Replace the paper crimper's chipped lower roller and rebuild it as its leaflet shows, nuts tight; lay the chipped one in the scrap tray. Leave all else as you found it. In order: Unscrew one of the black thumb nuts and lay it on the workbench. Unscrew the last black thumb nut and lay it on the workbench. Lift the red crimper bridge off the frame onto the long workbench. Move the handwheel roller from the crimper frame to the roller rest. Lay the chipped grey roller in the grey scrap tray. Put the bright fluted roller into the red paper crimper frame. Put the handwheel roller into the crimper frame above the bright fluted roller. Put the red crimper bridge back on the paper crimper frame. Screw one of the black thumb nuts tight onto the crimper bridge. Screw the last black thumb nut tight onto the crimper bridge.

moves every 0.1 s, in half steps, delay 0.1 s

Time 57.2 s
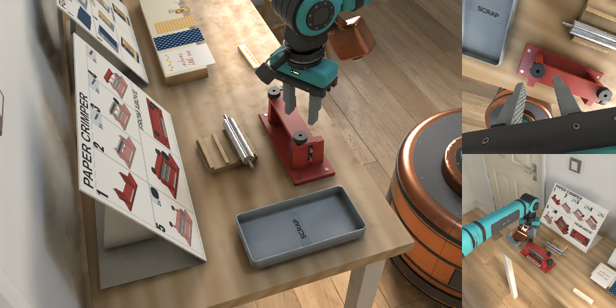C545 R523653421500600500423500564041

R501556497
R502548499
R502538499
R503532501
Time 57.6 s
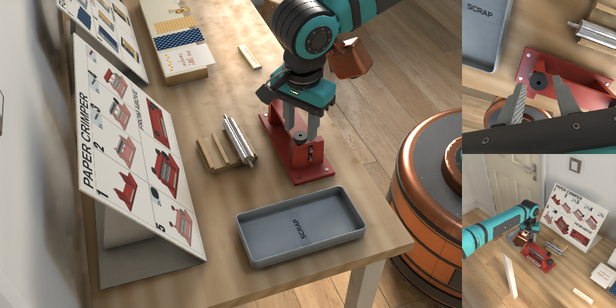C545 R523663420501600500424500565041

R503520501
R503510501
hold
hold
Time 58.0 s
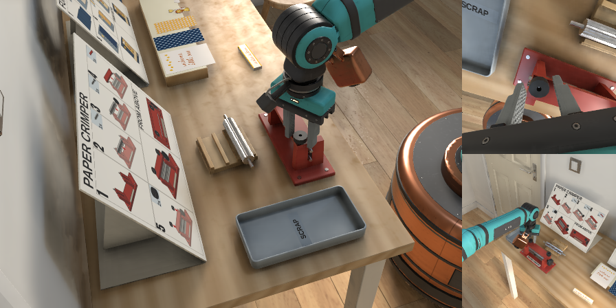C545 R523666420500600500424500565041

R501498502498500501475
hold
hold
R503496501
R503496501500492500500
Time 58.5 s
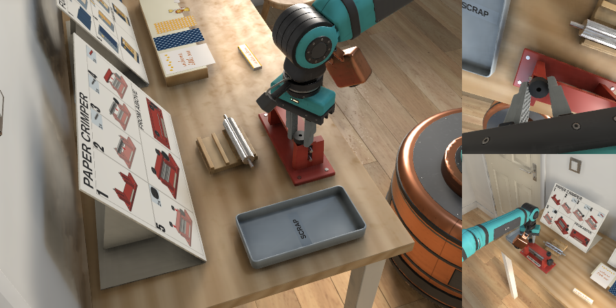C545 R523666420500600500424500565026

R503496501500454500500
R503496501500410500500
R503496501500378500500
R503496501500366500500
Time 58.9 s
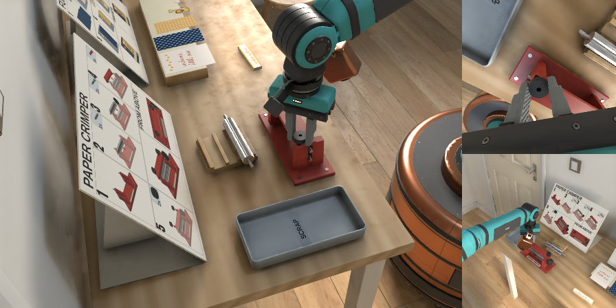C545 R523666420500600500408500539026

R503496501500362500500
R503496501500362500500
R503496501500362500500
R503496501500362500500
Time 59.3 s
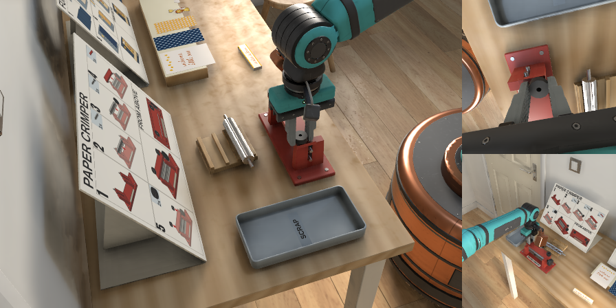C545 R523666420500600500408500461026

R503496501500360500500
R504496500500360500500
R504496500500362500500
R504496500500362500500
